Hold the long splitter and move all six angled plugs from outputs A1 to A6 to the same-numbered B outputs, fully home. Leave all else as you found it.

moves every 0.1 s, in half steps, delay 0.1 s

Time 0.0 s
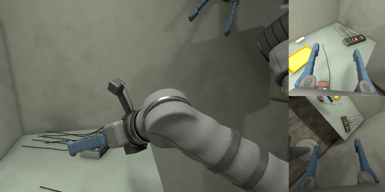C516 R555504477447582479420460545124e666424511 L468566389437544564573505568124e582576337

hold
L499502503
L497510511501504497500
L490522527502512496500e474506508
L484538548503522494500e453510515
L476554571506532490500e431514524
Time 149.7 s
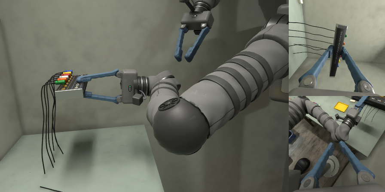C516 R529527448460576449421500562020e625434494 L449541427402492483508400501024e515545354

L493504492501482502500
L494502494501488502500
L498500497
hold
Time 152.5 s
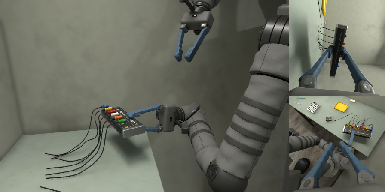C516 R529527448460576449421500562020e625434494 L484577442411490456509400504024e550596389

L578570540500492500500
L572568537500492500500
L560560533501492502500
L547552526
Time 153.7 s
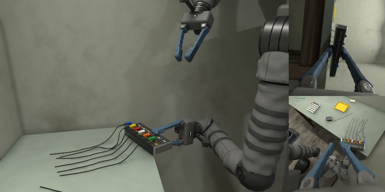C516 R529527448460576449421500562020e625434494 L503597453414490449509400505024e573603403

L497512511
L497514511
L498512508
L499512505
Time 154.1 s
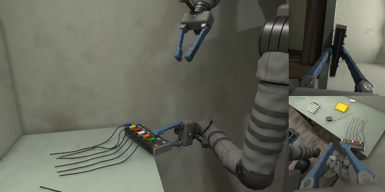C516 R529527448460576449421500562020e625434494 L503599454415490449509400505024e574603405

hold
L500506500
hold
hold
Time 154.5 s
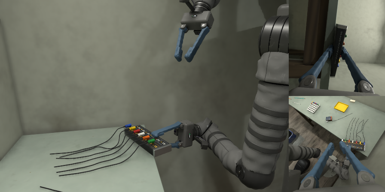C516 R529527448460576449421500562020e625434494 L503600455414490449509401505024e574603406

hold
L500502500502500499526
hold
hold
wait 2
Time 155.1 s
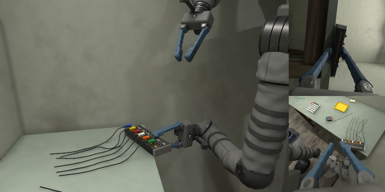C516 R529527448460576449421500562020e625434494 L503600455414490449509400505026e574603406

hold
L503500501
L510500506
L519500512
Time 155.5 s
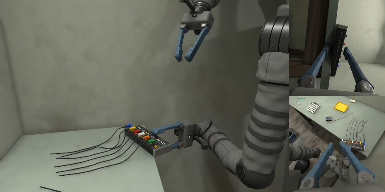C516 R529527448460576449421500562020e625434494 L503600455414491449509400504050e574603406

L528500516
L529500518499500498534
L521500513495500496500
L515500510492504491500
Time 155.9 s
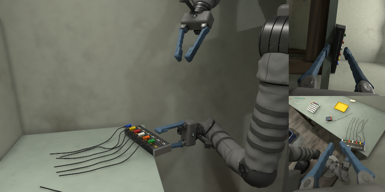C516 R529527448460576449421500562020e625434494 L507600457414491449508400504051e577604408

L509500508488506484500
L510498510484510477500
L513498511480512470500
L514498513477514465500
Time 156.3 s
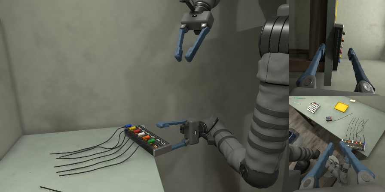C516 R529527448460576449421500562020e625434494 L508600458412495452500401510084e577604407

L517498513475516461500
L516498516474516459500
L516498516472516459500
L515498514472516459500
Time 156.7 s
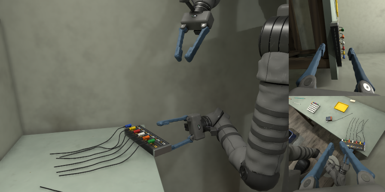C516 R529527448460576449421500562020e625434494 L511600461409508460481405524084e576604404

L515496514473516460500
L514496517473518460500e516502507
L513494518474518459500e521502513
L511494519474516459500e521502520
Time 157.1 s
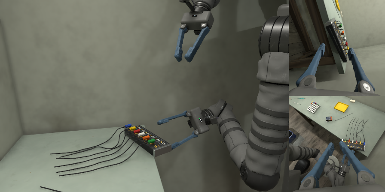C516 R529527448460576449421500562020e625434494 L513600463409523465464416540084e577604404

L508492518474516459500e518500527
L505492518473516460500e514500533
L500492516473516460500
L494492513473516460500
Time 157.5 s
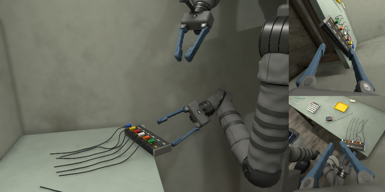C516 R529527448460576449421500562020e625434494 L514599466413538469451432555084e580604408

L487492510474516459500
L485496506474516459500
L483500503474516459500
L484504500474518459500
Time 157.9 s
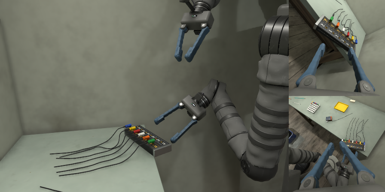C516 R529527448460576449421500562020e625434494 L513598467420552470444452567084e581603414

L482506497474518459500
L483506494472518459500
L482506492473516460500
L484508493475516461500
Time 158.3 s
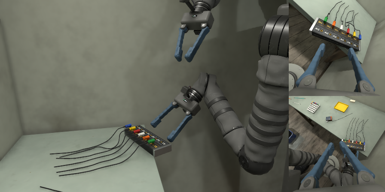C516 R529527448460576449421500562020e625434494 L510598467430564468442476578084e581602421

L489510493478514466500
L492508493482510473500
L495506496488506484500
hold
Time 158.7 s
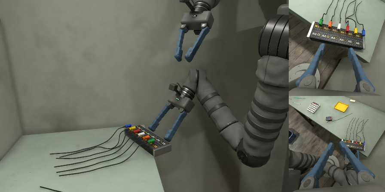C516 R529527448460576449421500562020e625434494 L508600466440572465445495584084e582600428

hold
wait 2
L494500497
L489500493
L485502490500502500500
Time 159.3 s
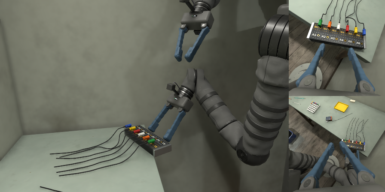C516 R529527448460576449421500562020e625434494 L508600465441572464446498584084e582600430

L485502490500506500500
L485502486500514500500e489508469
L480500481500522500500e489510456
L472500475500530500500e483514438
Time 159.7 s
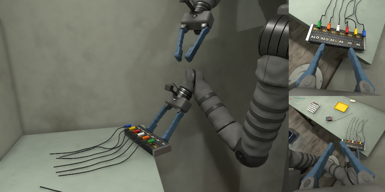C516 R529527448460576449421500562020e625434494 L506600464440572466448498585084e580601427

L465500471500536500500e475514424
L460500470500538500500
L456500472500540500500
L453500474500540500500
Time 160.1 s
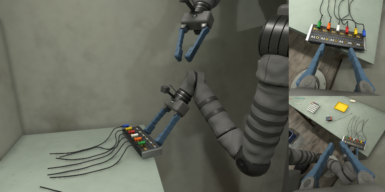C516 R529527448460576449421500562020e625434494 L501600460435572476463498593084e577603417

L452500477500542500500
L449500479500540500500
L448500481500540500500
L445500485500538500500
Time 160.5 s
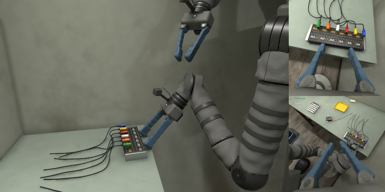C516 R529527448460576449421500562020e625434494 L494600456432572490484498599084e568602402

L443500489500538500500
L440498493500538500500
L440498495500536500500
L437498499500534500500
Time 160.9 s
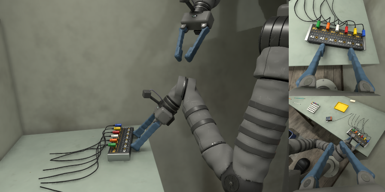C516 R529527448460576449421500562020e625434494 L485600454431572504504498600084e556598386

L436498502500532500500
L437498506501528502500
L442498508503522501500
L454498508503516501500
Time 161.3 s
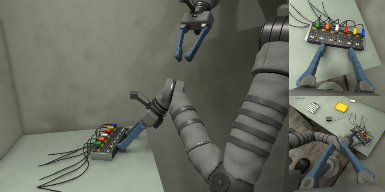C516 R529527448460576449421500562020e625434494 L476600454433573516521498598084e545589373

L467500507
L480500505
L490500503500502500500
hold
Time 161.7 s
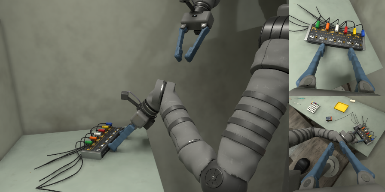C516 R529527448460576449421500562020e625434494 L470600455434572521528497596084e540585369

L498500501
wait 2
L500492500500500500490
L501484502500500500490
L496466509499500503490
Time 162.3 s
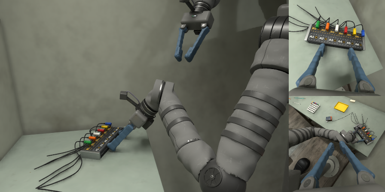C516 R529527448460576449421500562020e625434494 L469600456434572521528498596084e539584369

L489452518
L475446533
L464448546498500501460
L457456557498500501460e458498579
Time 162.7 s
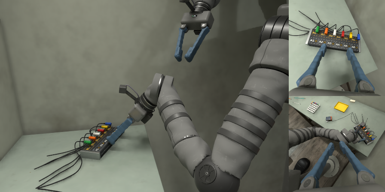C516 R529527448460576449421500562020e625434494 L468594458434572521529498596074e536584373

L456464564499500503460e461496585
L458474572499500503466e465496584
L463484576e470494581
L471494579499500503500
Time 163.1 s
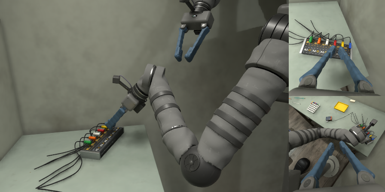C516 R529527448460576449421500562020e625434494 L461588467433572521528499596000e530584386

L481500575
L491504561
L498508545
L500514525
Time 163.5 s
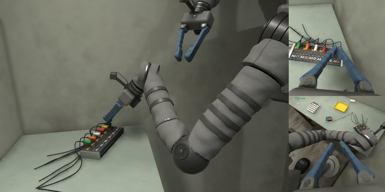C516 R529527448460576449421500562020e625434494 L457587478433571520528500596000e527583397

L501522513
L500528504
L502530499
L502530499
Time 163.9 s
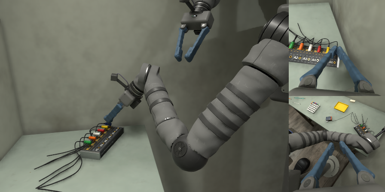C516 R529527448460576449421500562020e625434494 L457590482432571520528500596000e527583399

L503536498
L503538498
L503536498
L505534497
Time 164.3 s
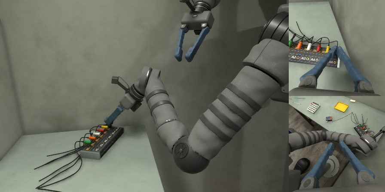C516 R529527448460576449421500562020e625434494 L457592482431570521528499596000e527583397

L503534498496502498500
L503526498
L502516499
L500510500
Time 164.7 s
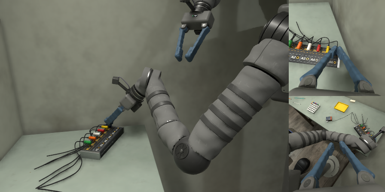C516 R529527448460576449421500562020e625434494 L458592482431569521528499596000e527583397

L500504500
hold
hold
hold
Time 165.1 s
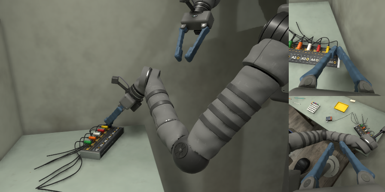C516 R529527448460576449421500562020e625434494 L458592482432570521529500596000e527583397

hold
L500492500
L499480498
L496470493
L494468485e498498504
L490476471
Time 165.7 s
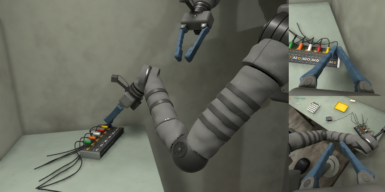C516 R529527448460576449421500562020e625434494 L457590481432571520529500596000e526582398

L486488460
L487500457
L489508465
L495516480
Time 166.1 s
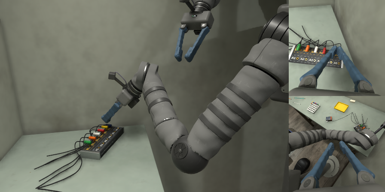C516 R529527448460576449421500562020e625434494 L456587476432571520529500596000e526582395

L497522490
L500528496
L501530497
L503530498
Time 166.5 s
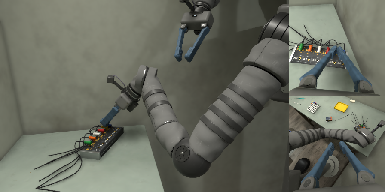C516 R529527448460576449421500562020e625434494 L455590474432571520529500596000e527582391

L503534498
L503538498
L505536497
L505534497
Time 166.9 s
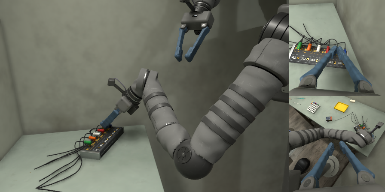C516 R529527448460576449421500562020e625434494 L455592474431570521529500596000e527582389

hold
L503524498
L502514499
L500498500
